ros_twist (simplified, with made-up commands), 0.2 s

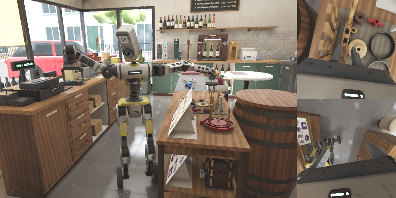R 303 -453 376, 0 0 -100, 0 -100 0, 110. L 26 731 144, 48 -20 -85, -37 -93 0, 30. Base. Camera 1791 -193 645, -94 17 -28, 18 98 -2

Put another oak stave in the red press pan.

right_twist: {linear: {x: 0.000, y: 0.000, z: 0.000}, angular: {x: 0.00, y: 0.00, z: 0.00}}
right_gripper: {position: 0.110}
left_twist: {linear: {x: 0.000, y: 0.000, z: 0.000}, angular: {x: 0.00, y: 0.00, z: 0.00}}
left_gripper: {position: 0.000}
cmd_vel: {linear: {x: 0.000, y: 0.000}, angular: {z: 0.00}}
